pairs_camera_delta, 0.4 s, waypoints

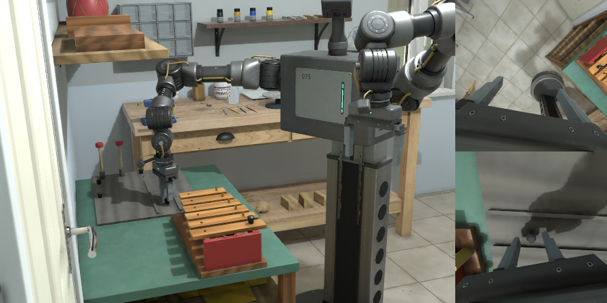R -219 158 1899, 3 96 29, -53 -23 81, 44. L 333 10 1220, 3 96 29, -72 -18 67, 110. Base. Camera 740, -3 -96 -29

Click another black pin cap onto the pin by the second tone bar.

R: position x=+1 y=+11 z=+4 rotation rx=+0.0 ry=+0.0 rz=+0.0 | L: position x=+0 y=+0 z=+0
